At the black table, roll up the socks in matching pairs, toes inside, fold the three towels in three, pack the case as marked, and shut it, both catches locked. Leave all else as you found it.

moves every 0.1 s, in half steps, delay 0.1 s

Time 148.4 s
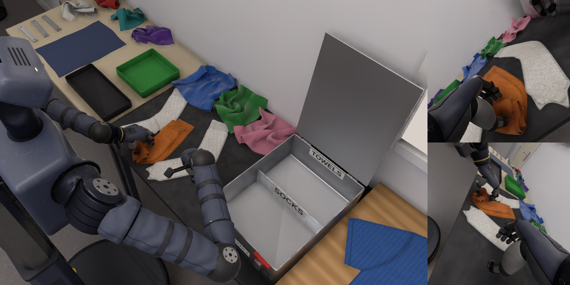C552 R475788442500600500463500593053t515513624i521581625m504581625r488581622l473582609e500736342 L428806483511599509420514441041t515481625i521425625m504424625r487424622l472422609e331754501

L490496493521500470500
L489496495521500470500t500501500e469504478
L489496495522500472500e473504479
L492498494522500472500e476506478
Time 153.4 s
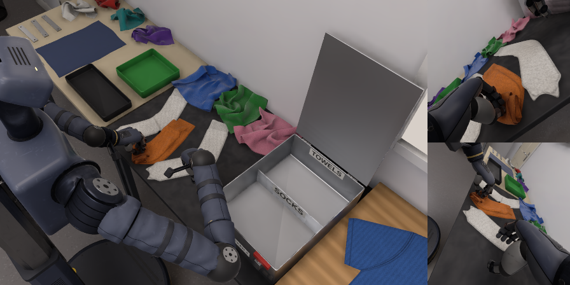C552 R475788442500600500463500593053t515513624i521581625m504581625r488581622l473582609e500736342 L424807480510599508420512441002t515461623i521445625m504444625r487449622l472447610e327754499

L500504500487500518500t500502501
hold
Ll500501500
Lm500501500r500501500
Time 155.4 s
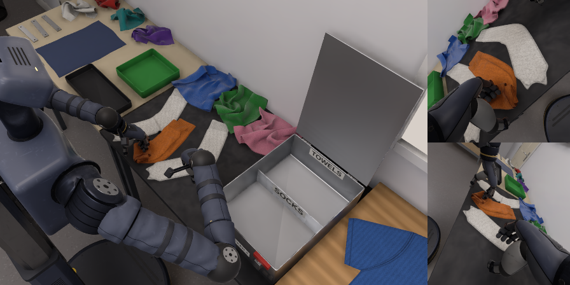C552 R475788442500600500463500593053t515513624i521581625m504581625r488581622l473582609e500736342 L420805478480597487418477448054t515486624i521416625m504417625r487420622l472419609e335751505

L492504497499502502500i500503500m500503500
L494504498499502502500i500503500m500503500
hold
hold
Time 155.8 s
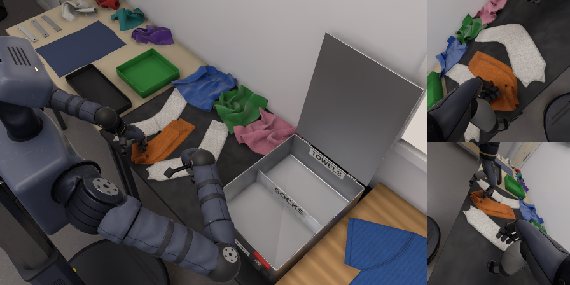C552 R475788442500600500463500593053t515513624i521581625m504581625r488581622l473582609e500736342 L419805477480597487417476449051t515486624i521420626m504420626r487420622l472419609e334750505

Li500501500
L497504500
L492504497500500500500
L485506494501500498500
L481508492507500490500
L478510490511500481500
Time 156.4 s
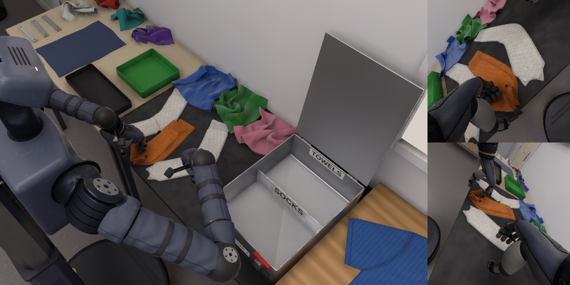C552 R475788442500600500463500593053t515513624i521581625m504581625r488581622l473582609e500736342 L418805477480597488417477449050t515486624i521421626m504421626r487420622l472419609e333750505

L476512488514500476500e452492489
L475512490515500474500
L478512490515500474500m499500500
L478514490515502474500i500500499
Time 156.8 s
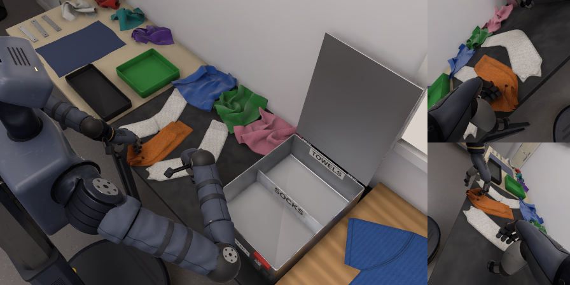C552 R475788442500600500463500593053t515513624i521581625m504581625r488581622l473582609e500736342 L414806475496600498415496448050t515486624i521421626m504421626r487420622l472419609e324748503

L478514490517502473500
L476514488515500471500
L478514490515500471500
L480514491517500473500i501502500m501500499
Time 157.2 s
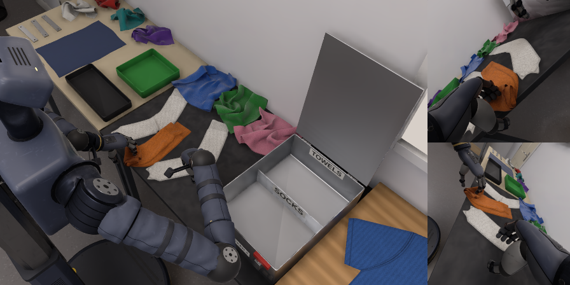C552 R475788442500600500463500593053t515513624i521581625m504581625r488581622l473582609e500736342 L411808474516598510416519450051t515486624i521420625m503420626r487420622l472419609e314747498

L481514489517502473500
L481514489514502473500i500502501
L482512490514502473500m500501500
L482512490515502471500m500502500e488506479
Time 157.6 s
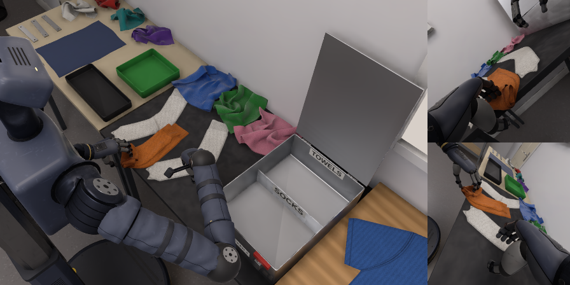C552 R475788442500600500463500593053t515513624i521581625m504581625r488581622l473582609e500736342 L408810473535591521421541454051t515486624i522420625m504419625r487420622l472419609e307748492

L484514491515502471500e494510481
L487514491515502471500i500502500e498516479
L492514494517502473500i500502500m500502501e502520480
L498512496515502474500
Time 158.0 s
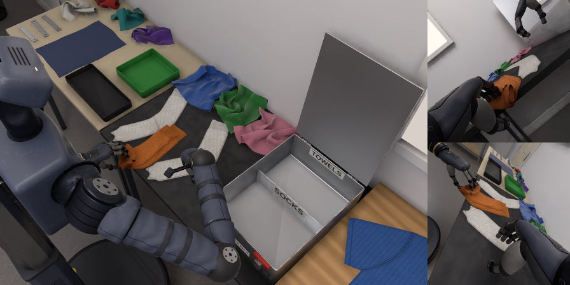C552 R475788442500600500463500593053t515513624i521581625m504581625r488581622l473582609e500736342 L405812472552579531431561460051t515486624i521420626m504420625r487420622l472419609e305749488

L500512497514502473500
L500512497514502473500
L501508496510502482500i500502499
hold
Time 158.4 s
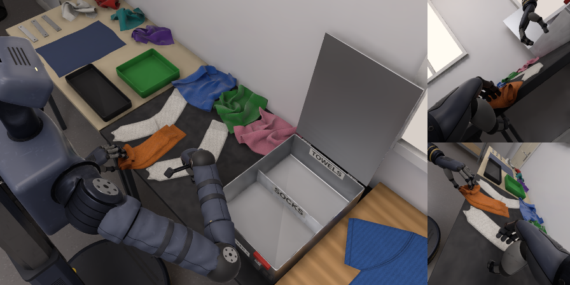C552 R475788442500600500463500593053t515513624i521581625m504581625r488581622l473582609e500736342 L405814472567564539445577469050t515486624i521421626m504421626r487420622l472419609e308754484

Lm500502499
hold
hold
L504500501498500499500t500496500i500505500m500505500r500504500l500504500
L508498503500500497500t500488500i500512500m500512500r500512500l500512500
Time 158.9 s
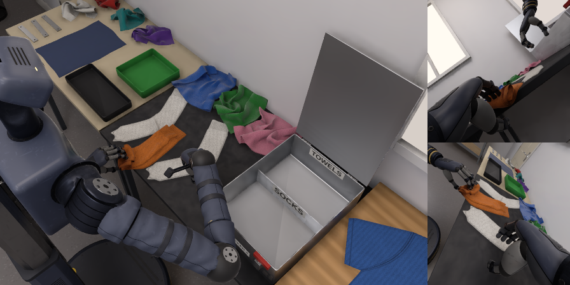C552 R475788442500600500463500593053t515513624i521581625m504581625r488581622l473582609e500736342 L406814472569561540447579470050t515486624i521422625m504421625r487420622l472419609e308755483

L508496503502500497500t500488500m500512500r500512500l500512500
L504496501t500496500i500504500m500501500r500506500l500505500
L503498502501500498500t500493499i500505499m500504499r500505500l500504500
L503498502502500497500t500499500i500504500m500505499l500502500
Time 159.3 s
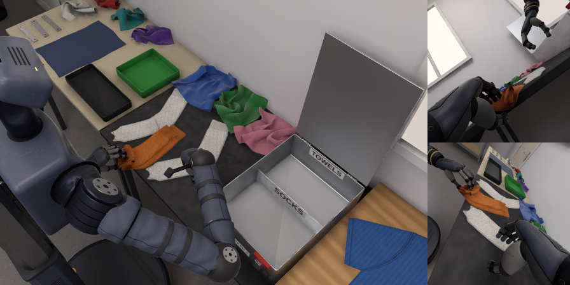C552 R475788442500600500463500593053t515513624i521581625m504581625r488581622l473582609e500736342 L407813472570559540449581471032t515476624i521429625m504428626r487431622l472430609e309756483

L503498502t500497500i500505500
L503498502502500497500i500501500m500501500r500503500l501502500
L503498502t501487497i500506498m500504499r500503500l500503500
L504498501502500497500t502479493i499511497m500506498r500503500
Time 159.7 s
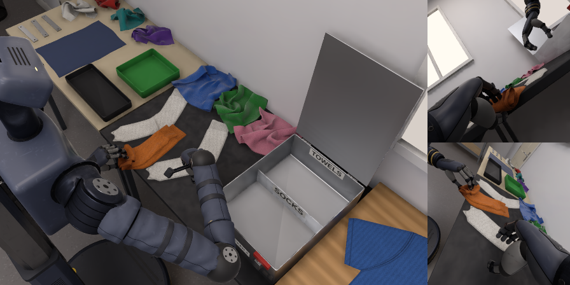C552 R475788442500600500463500593053t515513624i521581625m504581625r488581622l473582609e500736342 L408812473571557541451582472025t515472624i521432625m504432625r487435622l472433609e309756483

L503498502
Lt500492498i500507499r500502500l500502500
Lt500498500i500506499
Lt500500501i500505499m500503500r500503499
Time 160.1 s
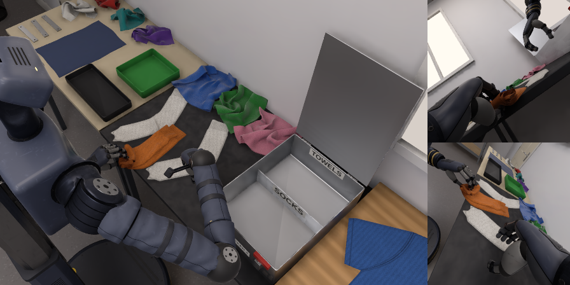C552 R475788442500600500463500593053t515513624i521581625m504581625r488581622l473582609e500736342 L408811473572555542452583473010t516460621i521436625m504434624r487437622l472436609e310757483

Lt500501501i500504499l501502500
Lt500502501i500502500r500503500
Lt499502501l500502500
Lt499502501
L500500500495500507500t499502501i500501500m500501500r500502499
L500496500489500519500t500502500l500501500
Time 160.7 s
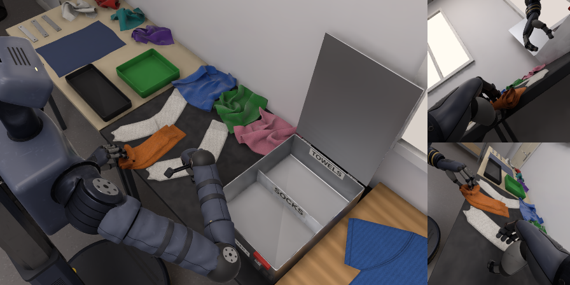C552 R475788442500600500463500593053t515513624i521581625m504581625r488581622l473582609e500736342 L408811473572555542452583473014t516465624i521436625m504436625r487439622l472439609e310757483

L499494502483500527500i500501500r501502499
L500492500483500532500
L502492501483500532500
L502492501482500529500r500502500
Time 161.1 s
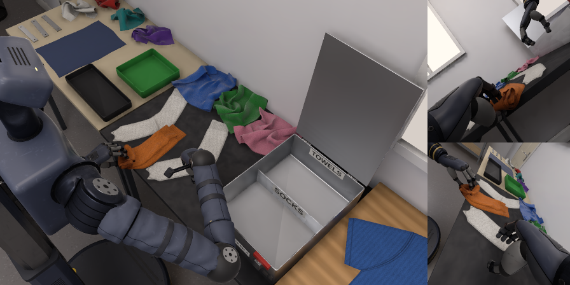C552 R475788442500600500463500593053t515513624i521581625m504581625r488581622l473582609e500736342 L408811473561571536439571465017t515468624i521436626m504435625r488440622l472440609e306752486

L500494500487502522500
hold
L499502502498500503500
hold
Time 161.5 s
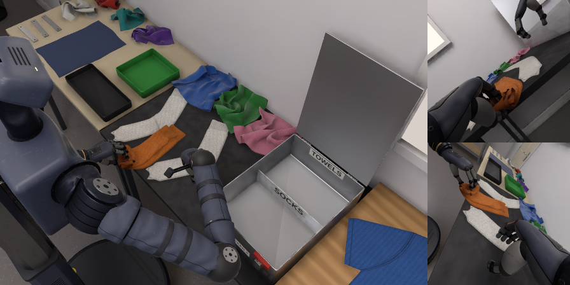C552 R475788442500600500463500593053t515513624i521581625m504581625r488581622l473582609e500736342 L408810473549582528428557460018t515468624i521436626m504435625r488441622l472440609e305748489

hold
L500502500
hold
L502500501497500505500t500493499i500505499m501503500
L505496503494500513500t501483495i499510497m501506498
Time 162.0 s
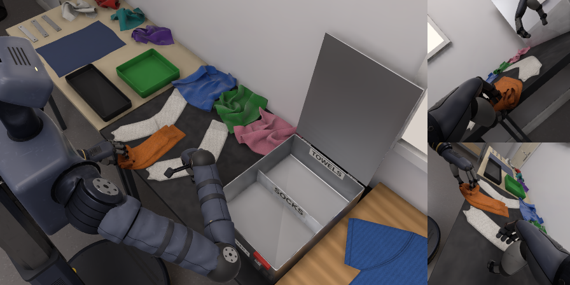C552 R475788442500600500463500593053t515513624i521581625m504581625r488581622l473582609e500736342 L408810472548583527428556459017t515468624i521435626m504435625r488441622l472440609e305748489

L507494505490498518500t503474490i499515495m501509497
L507494505488498521500t503475488i499516494m500509496l500501500
L507496505488500521500m500509497r500502500
L507496505488500521500
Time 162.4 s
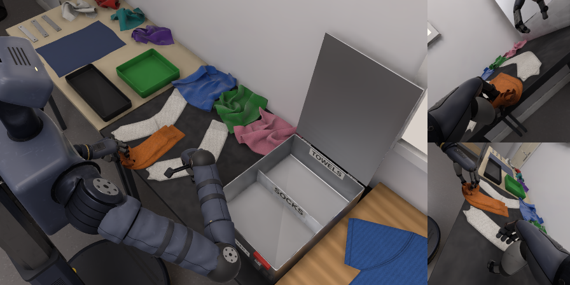C552 R475788442500600500463500593053t515513624i521581625m504581625r488581622l473582609e500736342 L409808473537590521422543455006t515459622i521438625m504438625r488441622l472440609e306747491

L504496505488500521500
L502498504490500522500t503478490i499517494l500501500
L503500502490500518500r500501500
Lt503477489m500509497
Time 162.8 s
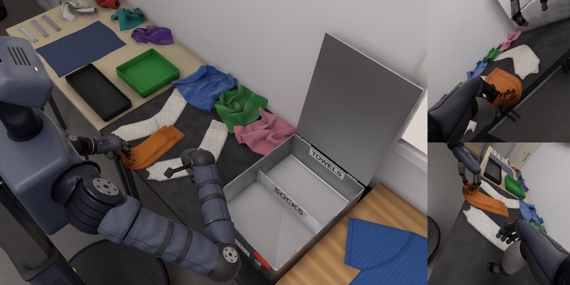C552 R475788442500600500463500593053t515513624i521581625m504581625r488581622l473582609e500736342 L409808473523596514416527453006t515459622i520438625m504439625r488443622l472441609e309746495

Li500517494r500502500l500501500
hold
hold
Lt503476489
L502498501497498505500i499517494e510500510
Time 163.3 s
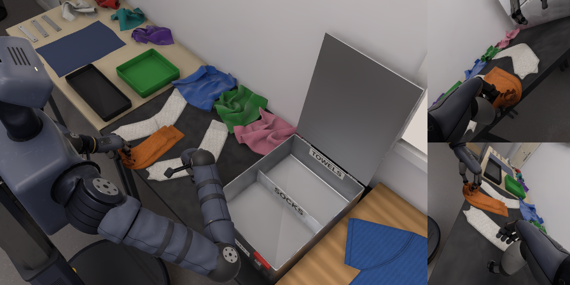C552 R475788442500600500463500593053t515513624i521581625m504581625r488581622l473582609e500736342 L409807473522597512416525452006t515460622i521438625m504439625r487444622l472442609e310746496

L507486505494496513500
L510478507490494518500i499518494m501509497l500501500
L513474506487492518500r500501499
L514474505489492519500t503476488
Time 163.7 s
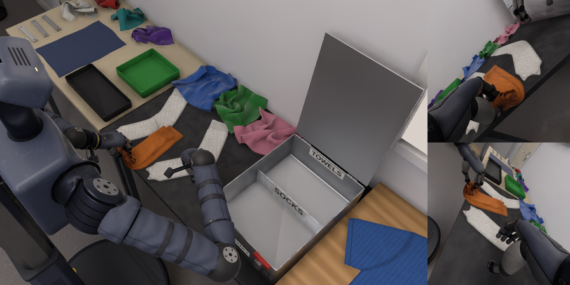C552 R475788442500600500463500593053t515513624i521581625m504581625r488581622l473582609e500736342 L410804474512599507415514449005t515459622i521438626m504440625r487444622l472443609e313746498

L513474506489494519500t503475488i499518493m500510496r500502500l501501500
L517478507487492518500
L522488510487488518500
L526494511486486517500i500519493m501509496
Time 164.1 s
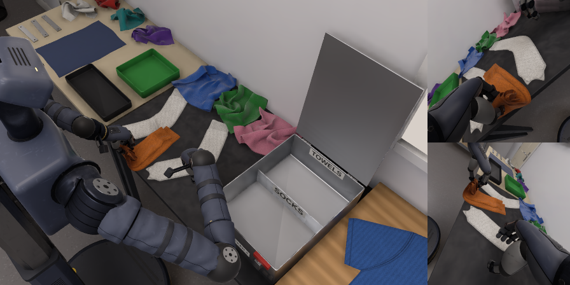C552 R475788442500600500463500593053t515513624i521581625m504581625r488581622l473582609e500736342 L413800475499600499418498443005t515460623i520439626m503441625r487446622l473444609e320749501

L528496512486486517500
L529496511486486517500
L529494511489484516500t503474488
L528496512489484516500l500501500
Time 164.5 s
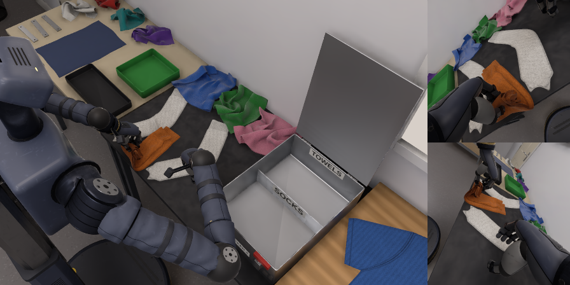C552 R475788442500600500463500593053t515513624i521581625m504581625r488581622l473582609e500736342 L418799477487598487426482436005t515460623i522440626m504440625r487446622l473444609e331753502

L528496512486484517500e553508505
L525500513489486512500t503473487m501510496r500501499
L521508512499488502500
L516514511506490495500
